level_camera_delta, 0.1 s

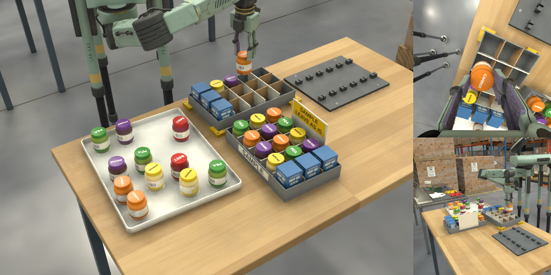R 96 849 1508, -1 100 -1, 81 0 -59, 46. Base. Camera 1009, -3 63 78, 100 4 0

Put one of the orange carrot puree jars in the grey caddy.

R505518503500499500492 B500500500
